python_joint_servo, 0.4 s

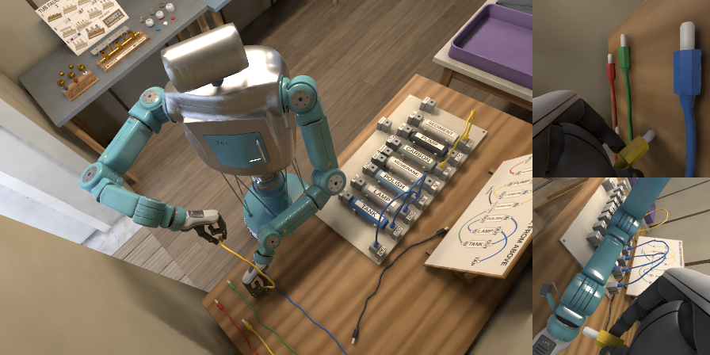R joints 90 30 -73 100 105 -63 -65, 465 0 310, 40 24 -88, -52 85 0, 4, tips 16 33 124, 17 58 125, 6 45 63. L joints 37 18 -55 85 0 -43 -14, 582 77 30, 64 30 -71, -46 89 -3, 6, tips 16 -33 125, 15 -62 126, 7 -45 63. Torso joints 357. Base. Camera 703 328 1147, -45 -21 -87, -8 98 -20
right.servo_j([1.573, 0.531, -1.282, 1.739, 1.826, -1.092, -1.130])
right.gripper.move(0.004)
right.move_thumb(0.016, 0.033, 0.124)
right.move_index(0.017, 0.058, 0.125)
right.move_middle(0.006, 0.045, 0.063)
left.servo_j([0.644, 0.316, -0.958, 1.478, 0.004, -0.744, -0.240])
left.gripper.move(0.006)
left.move_thumb(0.016, -0.033, 0.125)
left.move_index(0.015, -0.062, 0.126)
left.move_middle(0.007, -0.045, 0.063)
torso.move(0.357)
base.move(0.000, 0.000, 0.000)

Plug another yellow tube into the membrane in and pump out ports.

right.gripper.move(0.000)
right.move_thumb(0.020, 0.049, 0.119)
right.move_index(0.018, 0.044, 0.120)
right.move_middle(0.006, 0.045, 0.062)
left.servo_j([0.723, 0.342, -0.966, 1.463, 0.291, -0.794, -0.301])
left.gripper.move(0.017)
left.move_thumb(0.016, -0.024, 0.125)
left.move_index(0.015, -0.070, 0.125)
left.move_middle(0.007, -0.045, 0.070)
